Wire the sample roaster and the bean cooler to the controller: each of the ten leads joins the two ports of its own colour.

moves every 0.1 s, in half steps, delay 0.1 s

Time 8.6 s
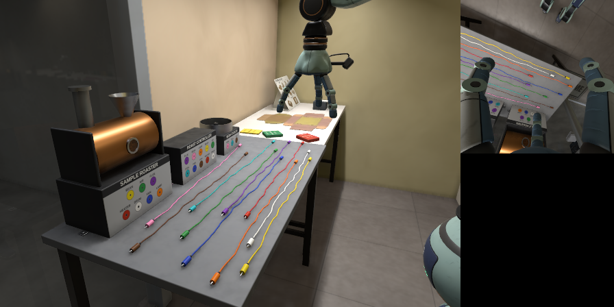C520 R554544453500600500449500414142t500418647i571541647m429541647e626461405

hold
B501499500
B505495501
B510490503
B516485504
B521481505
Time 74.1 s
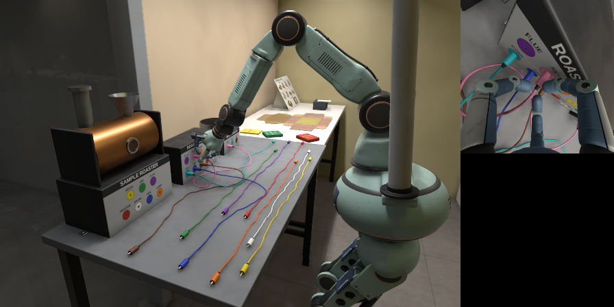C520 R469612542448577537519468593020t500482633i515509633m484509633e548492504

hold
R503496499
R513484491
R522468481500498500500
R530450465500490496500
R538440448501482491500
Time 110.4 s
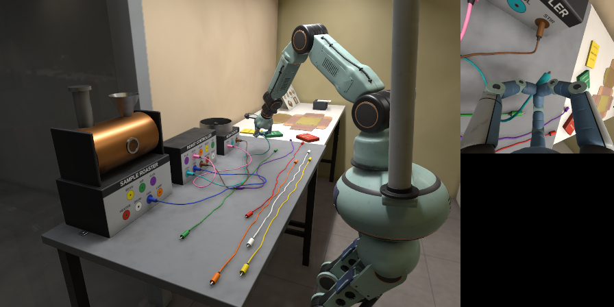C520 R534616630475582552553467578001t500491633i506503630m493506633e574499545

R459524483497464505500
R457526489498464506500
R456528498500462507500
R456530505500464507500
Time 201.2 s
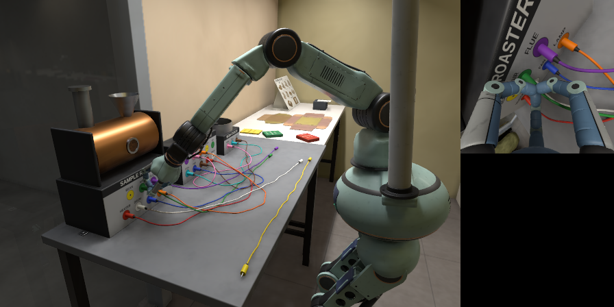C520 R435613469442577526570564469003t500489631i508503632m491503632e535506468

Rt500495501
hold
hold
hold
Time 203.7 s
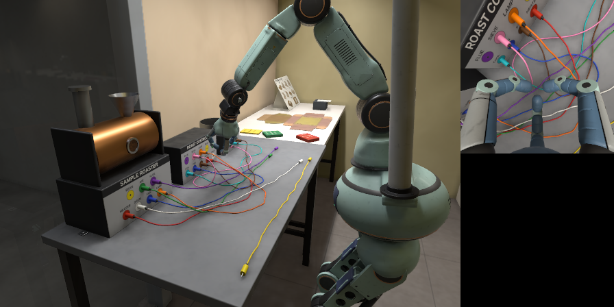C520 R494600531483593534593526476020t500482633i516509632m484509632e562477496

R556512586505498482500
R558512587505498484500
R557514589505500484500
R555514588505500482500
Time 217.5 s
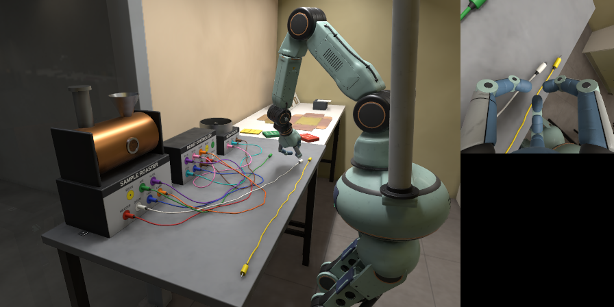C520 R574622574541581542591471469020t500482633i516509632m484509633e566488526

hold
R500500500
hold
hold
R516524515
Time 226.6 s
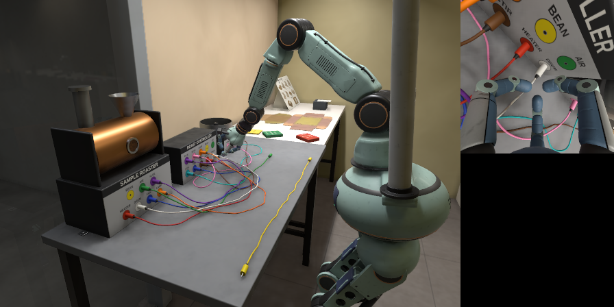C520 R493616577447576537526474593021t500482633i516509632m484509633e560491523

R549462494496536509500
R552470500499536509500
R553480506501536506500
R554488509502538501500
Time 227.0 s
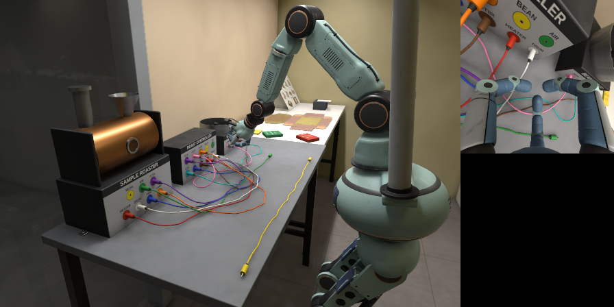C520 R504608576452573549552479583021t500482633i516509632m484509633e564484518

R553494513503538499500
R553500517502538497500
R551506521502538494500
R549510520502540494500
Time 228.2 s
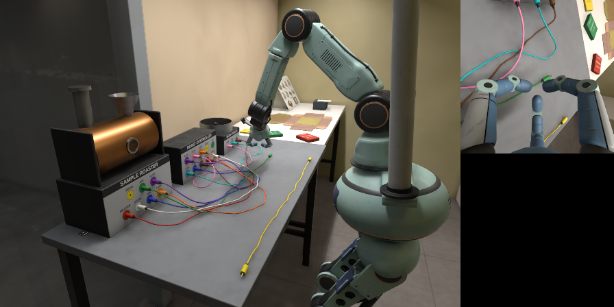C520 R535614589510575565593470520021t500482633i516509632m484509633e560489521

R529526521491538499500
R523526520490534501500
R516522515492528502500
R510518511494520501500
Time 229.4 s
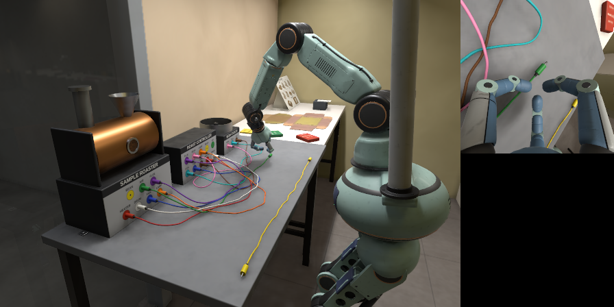C520 R544624596532581550595471487021t500482633i516509632m484509633e557499531

R525552535
R518546524
R510536511
R504524505502500501500t500506500i496498500m504497500
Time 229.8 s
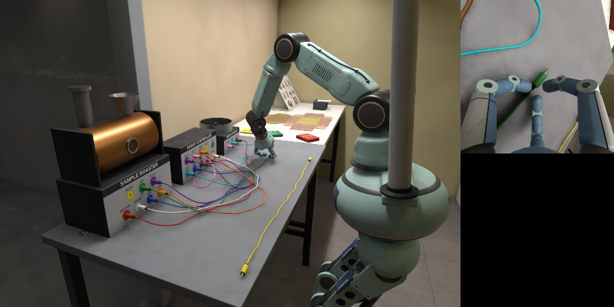C520 R549634601533581549594470486021t500482633i516509632m484509633e557507537

R502512501
R500506500t500505500i496498500m504497500
R500506500t500504500i496498500m504497500
R499508502t500504500i500501500m504497500
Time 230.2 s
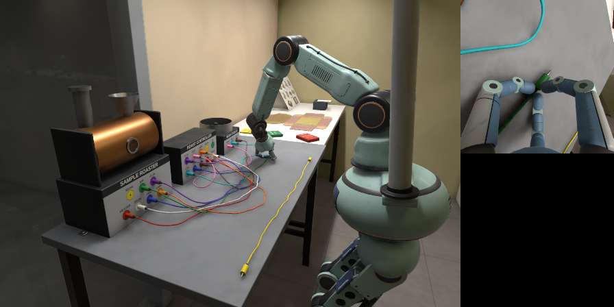C520 R549635601532581549595471486010t500488633i513508632m489507632e556508537

Rt500499500m504497500
Rt500500499i500499500m500499500
R502506501t500503498i495497498m503497497
Rt500504498i494496498m503497497
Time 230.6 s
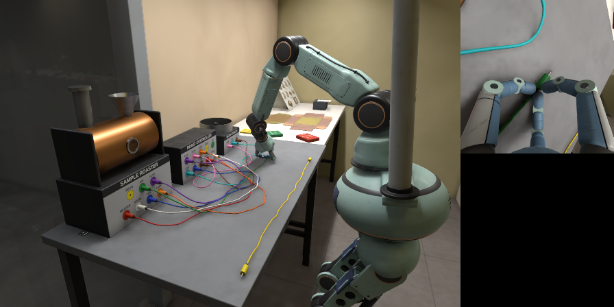C520 R548635601532581549595471486009t500489632i514508632m492506632e556508538

R502502501
R500486500502500501500
R499466497503498502500i496497498
R497452493506486502500t500504498i497498498m504496496
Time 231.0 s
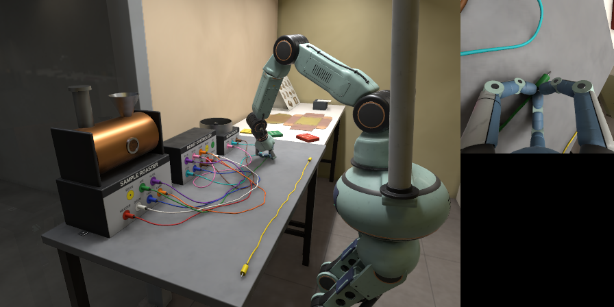C520 R548632601531580550595472486004t500490632i509505630m492506632e557505536

R494450491510474499500i497498499m505496496
R490452486512468500500t500504498i497499499m506495496
R485456483511466502500
R481456481508464503500t500505497i498499499
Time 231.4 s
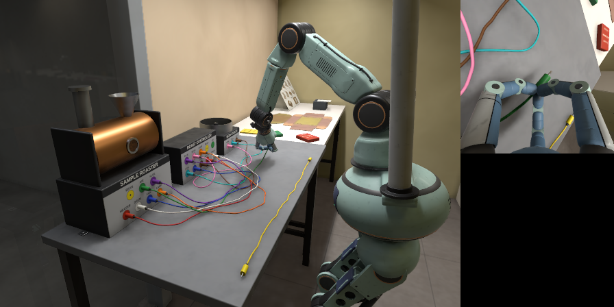C520 R546621599518576562596473505002t500491632i507504629m492506632e561495530

R479458477507464504500
R476462475506464506500
R471466472505464508500
R468468472502464508500
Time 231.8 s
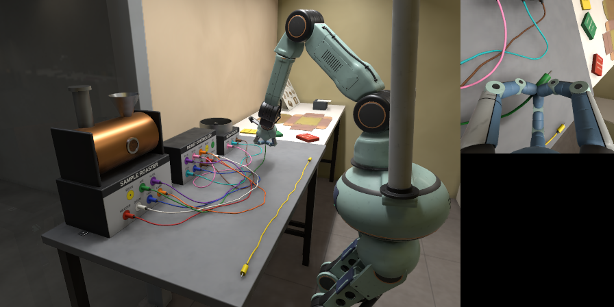C520 R540613594497574568592477530002t500491632i507504629m493506633e566487524

R465472473500464507500
R463476472498464506500
R460478470498462506500
R457482470497462505500t500505497m507494495
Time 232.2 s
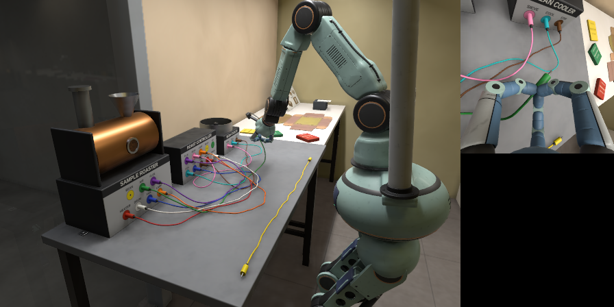C520 R531607588475573563582481554002t500491632i507504629m493506633e570481520

R455484471494464506500t500506496i497498498m507494494
R452488471495464504500t500507496i496498498m508493493
R450492475496462502500m509493493
R446498477498462499500
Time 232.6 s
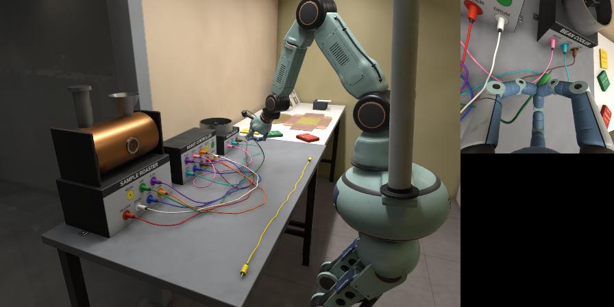C520 R520604581457574552565485575001t500492632i506504630m493507633e572479519

R446502480498462496500i495497497
R445506481502462494500i496498498m508493494
R443510485503464492500t500505496i497498498m507493494
R442516491504464491500t500505497
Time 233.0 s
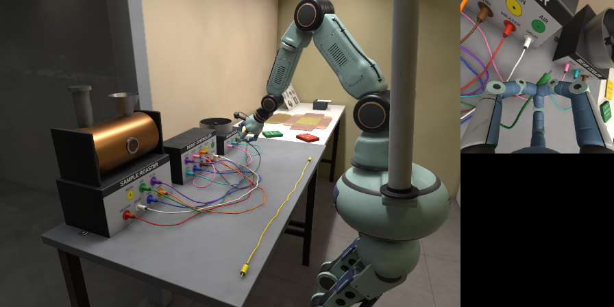C520 R508606576448576539541482589001t500492633i506504630m493507633e569482520

R444520498506464490500
R445524505509466489500
R447526509512468489500
R461522508511474490500
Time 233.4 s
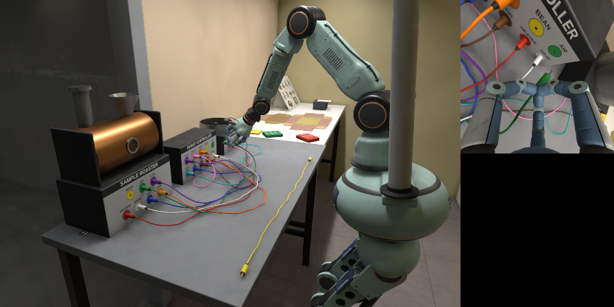C520 R496611577446579531516474595001t500492633i506504630m493507633e563488524

R473514509509482494500
R484506506507490497500
R492502505
R496500502
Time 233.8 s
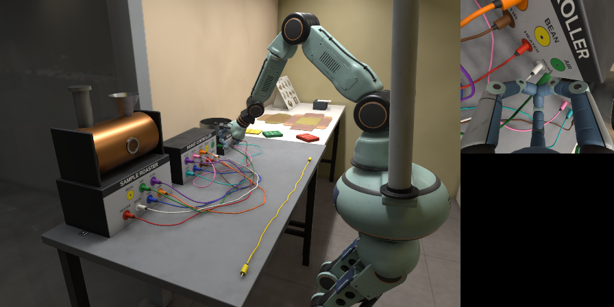C520 R492613578446579530507469595001t500492633i506504630m493507633e561491525

R497500501
hold
R500500500
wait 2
R492498502501502503500
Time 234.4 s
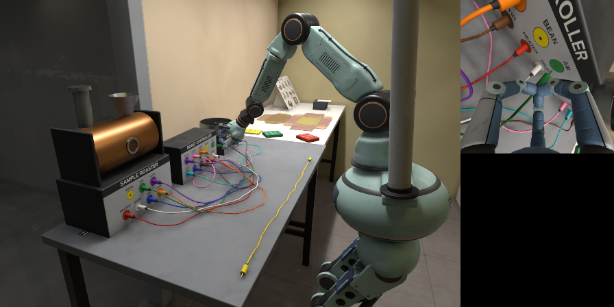C520 R491613578446579530507469595001t500492633i506504630m493507633e561491525

R483498504501504506500
R482500505
R484500506502502501500
R483498508
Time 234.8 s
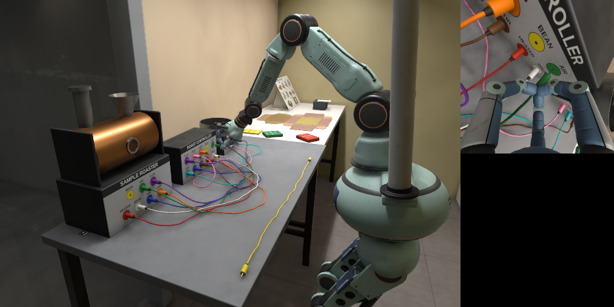C520 R488613579445577531509469594001t500492633i506504630m493507633e559492525

R482498510
R478498512t500506496
R475498513t500507496i496498498m509493493
R475500513t500508495i495497497m510493492
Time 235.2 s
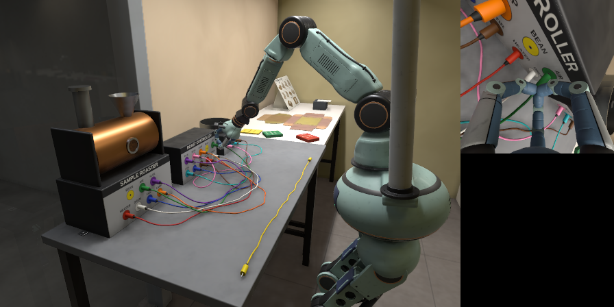C520 R486613580445577532510468594001t500491633i506503629m493506633e559494525

R480498509
R490498505m510493492
R498498499
R502500497
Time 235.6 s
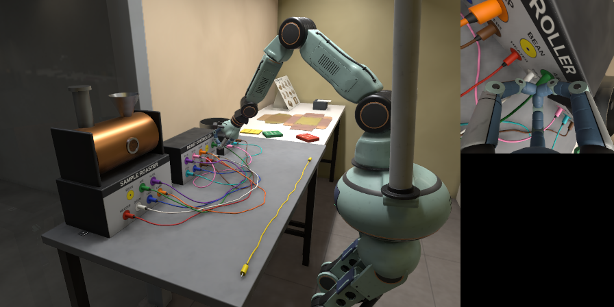C520 R485613580445577532510468594001t500491633i506503630m493506633e558494525

R505500496
hold
Rt500506496i497499498m507493494
Ri496498497m508493493
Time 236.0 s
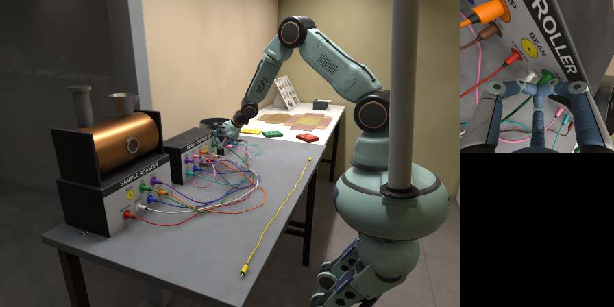C520 R486613580445577532510468594000t500492633i506504630m493507634e558493525

Rt500507496m509492493
Rt500507495i495497496m509492492
Rt500503496i498499498m505494494
Rt500496499i504503501m497499498
R503498499t500491500i509505502m492502499
Rt500490501m491503500
Rm492503501
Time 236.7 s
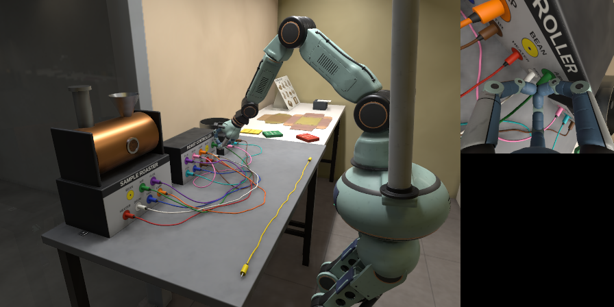C520 R486613580445577532510468594011t500486632i512507631m489507632e559493525

Rt500498500m497501500
hold
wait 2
R501496498
R512484493
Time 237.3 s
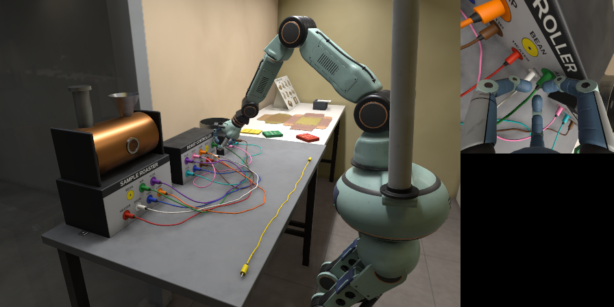C520 R486612580445577532510468594020t500482633i515509632m484509632e559493525

R524468482
R535452463502496501500
R542444446503492499500
R540452426501488498500
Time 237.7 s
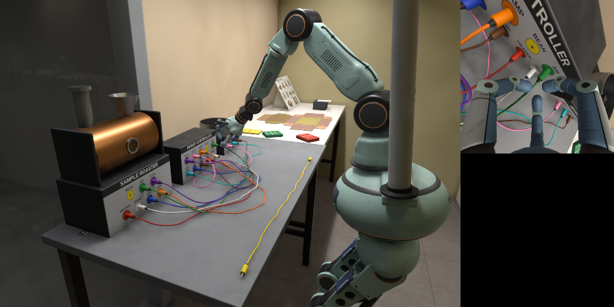C520 R492604574444576532508467594020t500482633i515509632m484509632e566483519

R536464411499486497500
R528480404498484496500
R523490398497480493500
R519496396497478493500
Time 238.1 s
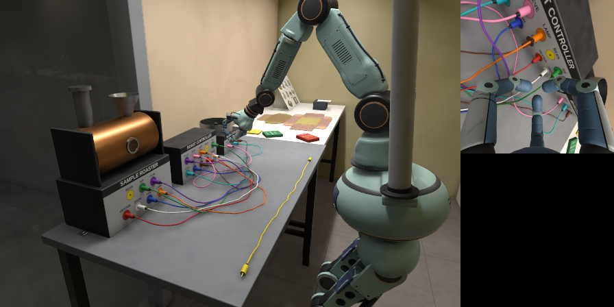C520 R499597556442578526498467594020t500482633i515509632m484509632e573474509

R519500393496478495500
R518504395496476495500
R515508395498474496500
R514510397498474496500
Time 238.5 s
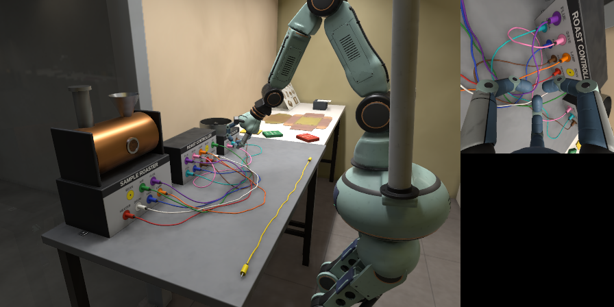C520 R503597536442580516483469593020t500482633i515509632m484509632e576471502

R512510396496472495500
R512512396496472495500
R511514398498472496500
R511514398497470498500
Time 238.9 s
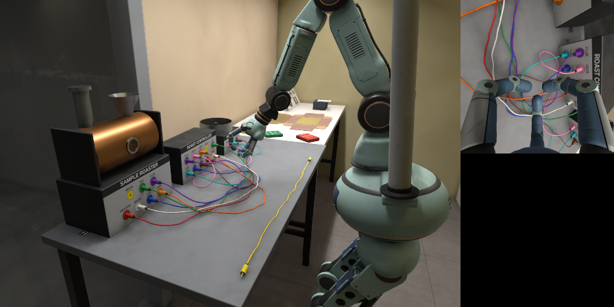C520 R506599510443582502462471588020t500482633i515509632m484509632e577468495

R511516398497468498500
R509518397498468496500
R509518397498468496500
R510518395497466498500
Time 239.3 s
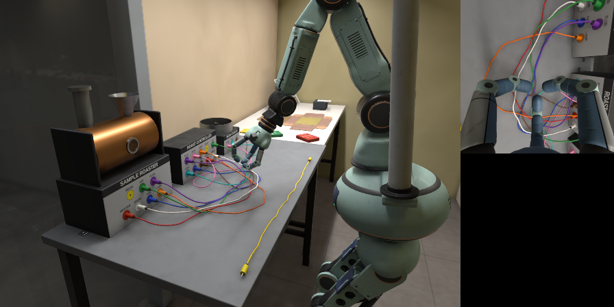C520 R509602491445583490445472579020t500482633i515509632m484509632e575468491

R509518397497466498500
R508520398497466498500
R507520397497466501500
R507520397497466501500
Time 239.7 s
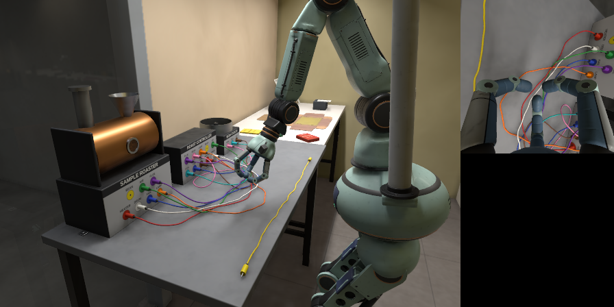C520 R511606465451584475425474561020t500482633i515509632m484509632e569471484

R507522397497466501500
R507524397499468502500
R506524399498468503500
R507526397498468503500
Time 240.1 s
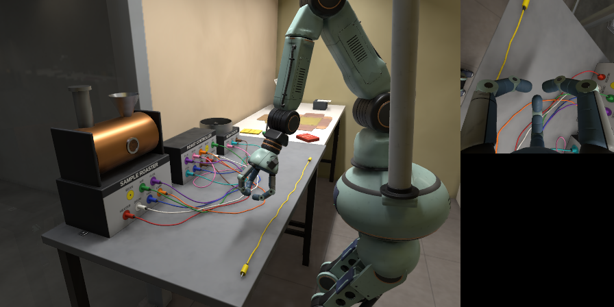C520 R513611443458583464413474541020t500482633i515509632m484509632e562476475

R504528401498468503500
R503530402498470503500
R502532408497472505500
R500532429498480503500
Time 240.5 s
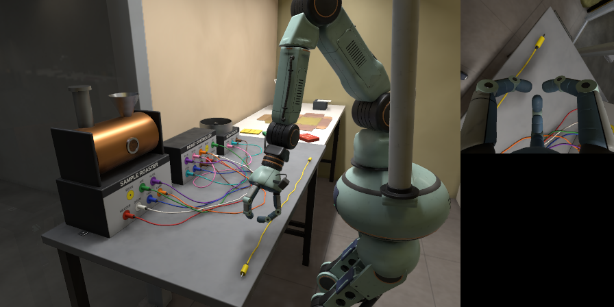C520 R515617421465582454406472521020t500482633i515509632m484509632e555483463

R498530451499486502500
R497520475
R499510490
R499502497
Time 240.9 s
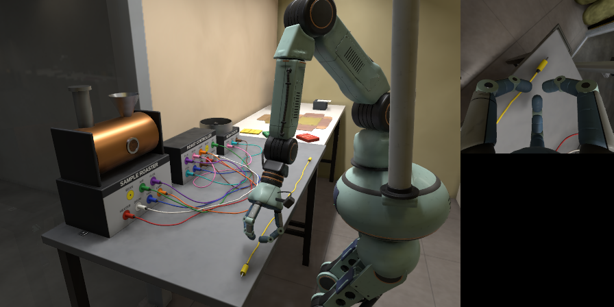C520 R515622412468581451405471513020t500482633i515509632m484509632e552487458

R500500500500498500500
R500500500
hold
hold
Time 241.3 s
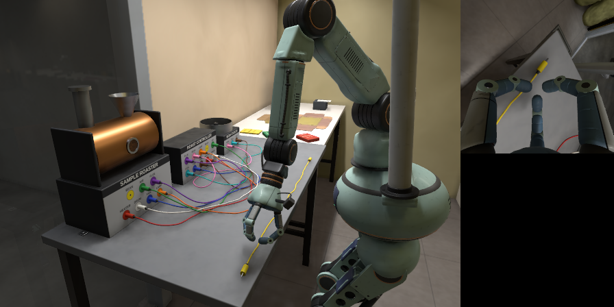C520 R515622411469581451405471512020t500482633i515509632m484509632e552487458

R485522479500490500500
R469544459500482500500
R469552459500486500500
R479548470
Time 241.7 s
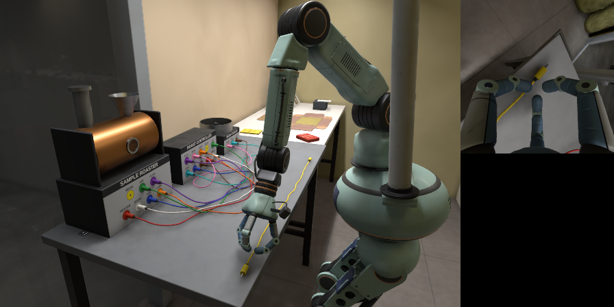C520 R510630405473581448404471504020t500482633i515509632m484509632e546495454

R491534485
R496522495t500506500i496498500m504498500
R498512499
R500510500t500505500i496498500m504497500
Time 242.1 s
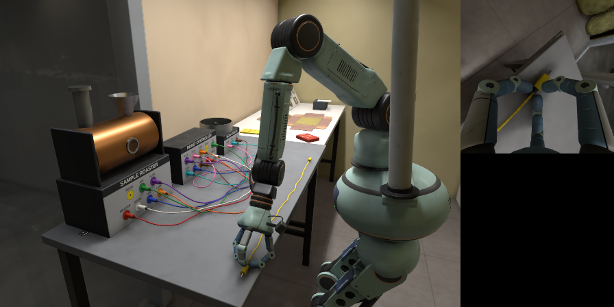C520 R509635403473581448404471504013t500487632i513508632m487508632e543500452

R498510499t500504500i500500501m504497500
Rt500499500
Ri500499500m504497500
Rt500501500m501499500
